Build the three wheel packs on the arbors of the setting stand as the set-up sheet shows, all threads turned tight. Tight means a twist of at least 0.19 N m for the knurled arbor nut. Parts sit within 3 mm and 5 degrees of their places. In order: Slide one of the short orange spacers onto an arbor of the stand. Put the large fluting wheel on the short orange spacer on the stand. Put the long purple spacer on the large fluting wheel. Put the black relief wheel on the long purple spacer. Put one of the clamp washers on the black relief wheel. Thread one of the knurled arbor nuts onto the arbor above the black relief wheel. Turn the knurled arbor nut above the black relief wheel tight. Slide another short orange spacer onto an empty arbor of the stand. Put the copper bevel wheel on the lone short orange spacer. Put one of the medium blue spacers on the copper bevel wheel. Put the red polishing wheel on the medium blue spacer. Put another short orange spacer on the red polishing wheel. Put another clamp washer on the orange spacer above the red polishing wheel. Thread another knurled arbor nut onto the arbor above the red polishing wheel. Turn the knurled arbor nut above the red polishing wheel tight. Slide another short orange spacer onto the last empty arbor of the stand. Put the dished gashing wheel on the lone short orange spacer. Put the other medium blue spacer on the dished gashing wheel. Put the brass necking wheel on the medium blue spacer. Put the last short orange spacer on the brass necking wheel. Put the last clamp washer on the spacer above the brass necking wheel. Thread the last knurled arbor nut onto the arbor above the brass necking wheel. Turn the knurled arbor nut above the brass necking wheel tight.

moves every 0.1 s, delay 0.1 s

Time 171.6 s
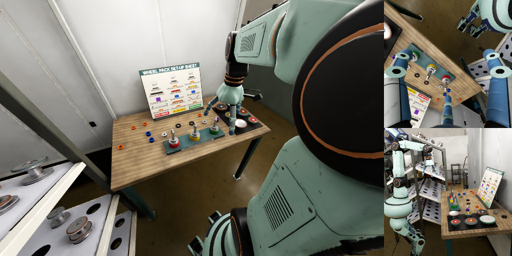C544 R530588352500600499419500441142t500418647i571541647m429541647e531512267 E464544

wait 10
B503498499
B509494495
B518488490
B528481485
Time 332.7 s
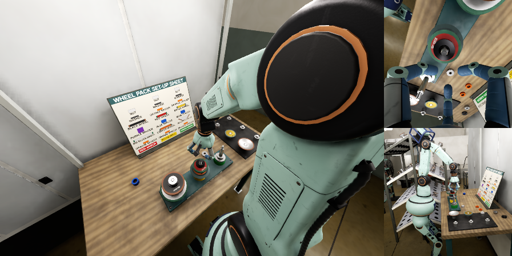C544 R510635342500600500443500582044t500470634i526515632m474515632e528514280 E464544

R507517521500518500500t500500499
R507517521501518500500
R506518520501518500500
R506518520500518500500
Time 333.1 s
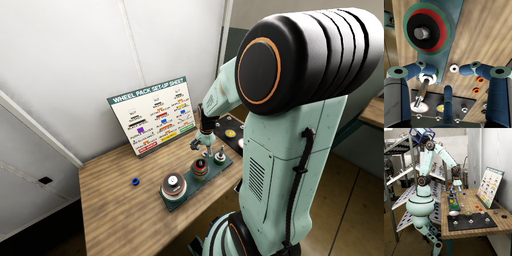C544 R512642351500600500468500595047t500468633i527516632m472516632e526518292 E464544

R506519519500518500500
R505520518501518500500
R504522515501518500500
R504523513500518500500
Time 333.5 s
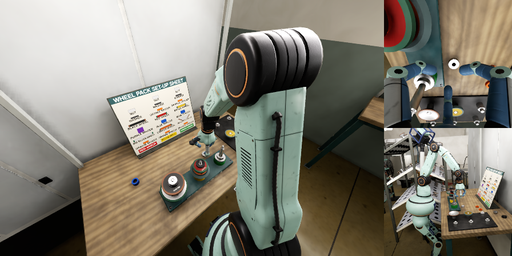C544 R515651360500600500496500600047t500468633i527516632m472516632e524523303 E464544

R504525511500518500500
R503526509500518500500
R502525505500516500500
R501523503501513500500
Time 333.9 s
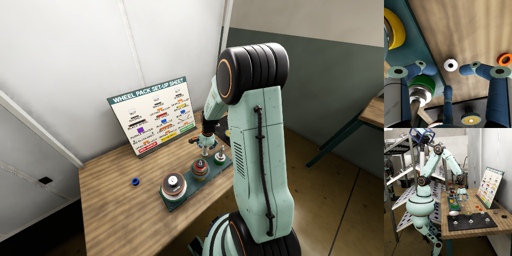C544 R516662365500600499523501597047t500468633i527516632m472516632e523529314 E464544

R500517502501509500500
hold
hold
R500500499
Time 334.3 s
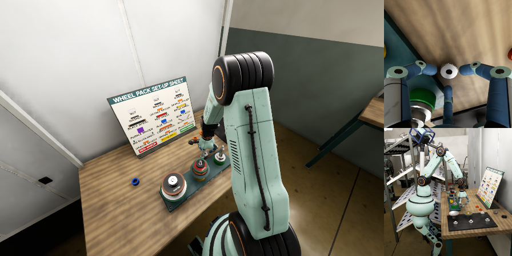C544 R517669366500600500537500593047t500468633i527516632m472516632e522533319 E464544

hold
R500505501t500504499i496498500m504497500
R500514503
R500516503t500503500i496498500m504498500
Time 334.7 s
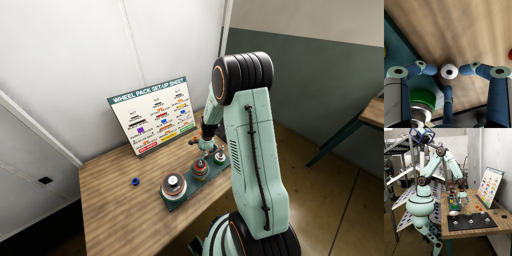C544 R517670366500600500537500593046t500469633i527515632m473516632e522534320 E464544

R500511501t500506500i496498500m504498500
R500505500i496498500m504498500
Rt500499500i496497500m504498500
R500501500t500499500i499499500m501500500
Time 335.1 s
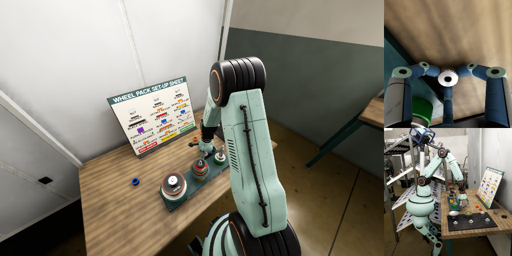C544 R516674367500600500537500593035t500475633i522513632m478513632e521537323 E464544

Rt500502499i497497498m503498498
R500501499500500501500t500505498i495496497m506497497
Rm506497497
Rm505497497
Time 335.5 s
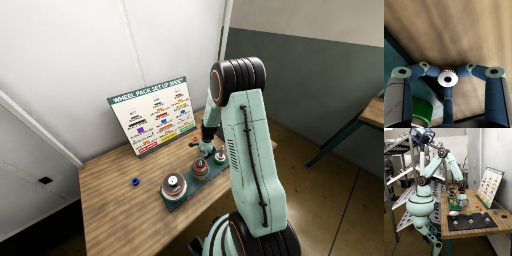C544 R516675367499600500537500593033t500475632i521512632m479512632e522537324 E464544

Ri494497497
R500494500500498500500t500502499i496498498m502498499
R500481499500494500500
R499467497500489500500
R498458492500485499500m503498498
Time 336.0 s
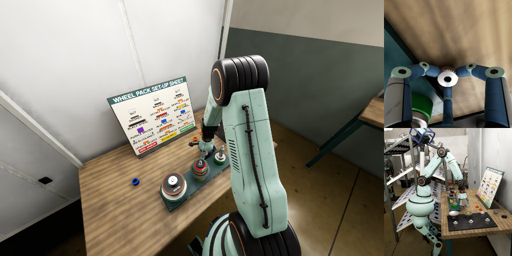C544 R516671366499600500533500595034t500474632i521512632m479512632e522535321 E464544

R496455487500482499500t500503499i496497498m504498498
R495456481500481500500t500504498m505497497
R494460476500482500500i495496497
R492464471500482500500
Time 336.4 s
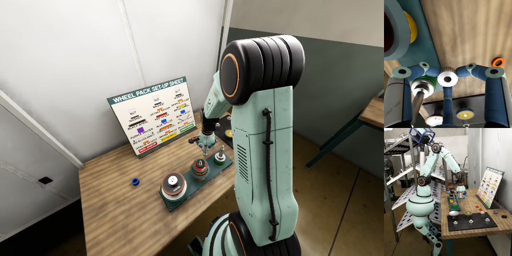C544 R515652361499600501507499600034t500474632i521512632m479512632e524524305 E464544

R490468467499482500500
R490470464499482500500
R489472462499481500500
R489476461499482500500
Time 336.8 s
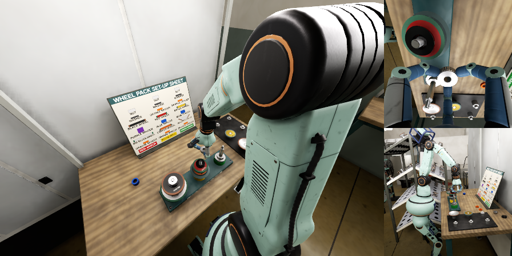C544 R511638347499600501480499598033t500474632i521512632m479512632e527516285 E464544

R491485466499485500500
R493498475499489500500
R496505486499493500500
R498503495
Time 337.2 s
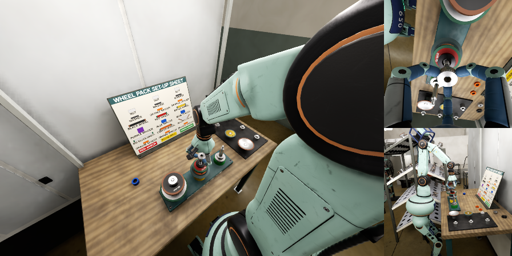C544 R507631332499600501458499591033t500474632i521512632m479512632e531513271 E464544

hold
R500500500
hold
R500502500
R499507501
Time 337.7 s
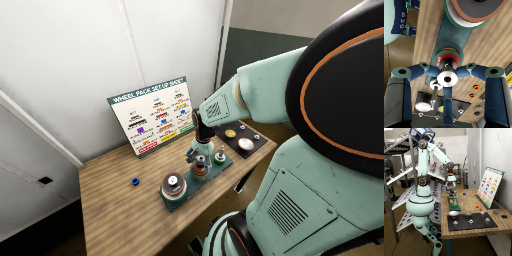C544 R507632331499600500455500590033t500474632i521512632m479512632e531513270 E464544

R499510501
R500509500
R500508500
R500508500
